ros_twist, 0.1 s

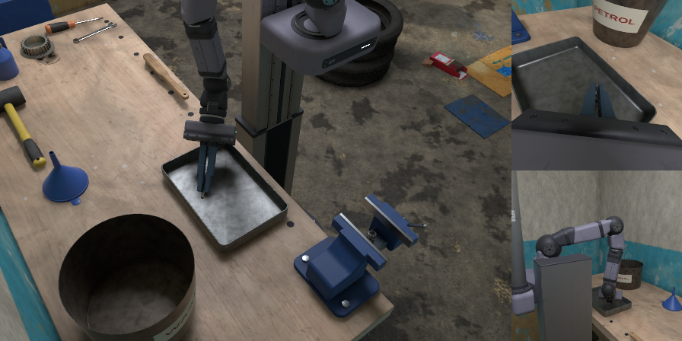R 145 -406 21, 58 -54 -61, -69 -73 -1, 7. Camera 797 -747 956, -51 40 -76, 59 81 3

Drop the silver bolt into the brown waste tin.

twist: {linear: {x: 0.000, y: 0.000, z: 0.000}, angular: {x: 0.00, y: 0.00, z: 0.00}}
gripper: {position: 0.000}
